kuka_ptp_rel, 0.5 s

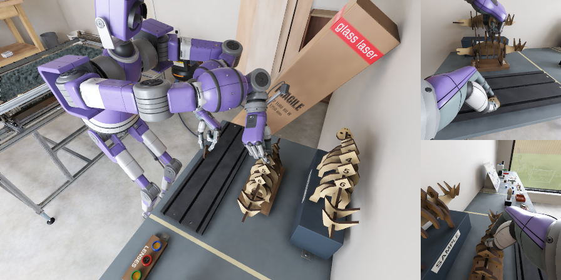R joints 128 0 -100 57 -120 104 -25, 674 -46 150, 51 0 -86, -3 -100 -2, 0, tips 15 38 125, 16 57 126, 7 44 69, -10 41 61. L joints 110 40 -100 137 25 -73 129, 435 -16 45, 10 -54 -83, -99 -17 0, 6, tips 15 -32 125, 16 -63 126, 6 -44 74, -10 -40 66. Torso joints 392. Base. Camera 759 -493 640, -39 60 -70, 85 52 -2

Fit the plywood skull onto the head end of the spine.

R: PTP_REL {A1 1.75, A2 0.80, A3 0.74, A4 1.24, A5 0.67, A6 1.04, A7 -0.99}
R: GRIP(6.4)
R: SET_thumb({thumb_x -0.3, thumb_y -7.0, thumb_z 0.0})
R: SET_index({index_x -1.2, index_y 3.8, index_z 0.1})
R: SET_middle({middle_x 0.0, middle_y 0.1, middle_z 2.2})
R: SET_ring({ring_x 0.0, ring_y -0.4, ring_z 2.6})
L: PTP_REL {A1 -0.60, A2 -0.05, A3 -0.23, A4 -0.29, A5 -0.77, A6 0.18, A7 0.02}
L: GRIP(0.0)
L: SET_thumb({thumb_x 0.2, thumb_y -9.8, thumb_z 0.1})
L: SET_index({index_x 1.3, index_y 10.3, index_z 0.3})
